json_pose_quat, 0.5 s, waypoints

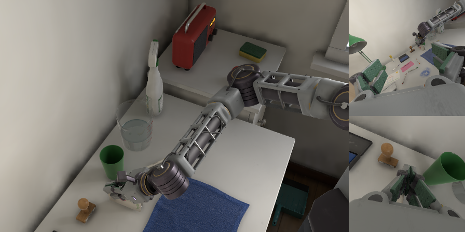R 617 -434 66, 58 -47 -66, -62 -78 1, 1. L 447 63 252, 45 -89 -12, -89 -43 -16, 112. Camera 654 142 1013, -24 -62 -74, -94 34 2
{"right": {"position": [0.617, -0.434, 0.066], "rotation": [0.140, 0.861, -0.300, 0.387], "gripper": 0.001}, "left": {"position": [0.447, 0.063, 0.252], "rotation": [0.301, 0.602, -0.442, 0.593], "gripper": 0.112}}

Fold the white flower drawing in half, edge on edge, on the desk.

{"right": {"position": [0.614, -0.433, 0.068], "gripper": 0.043}, "left": {"position": [0.447, 0.064, 0.252], "rotation": [0.301, 0.602, -0.442, 0.594]}}
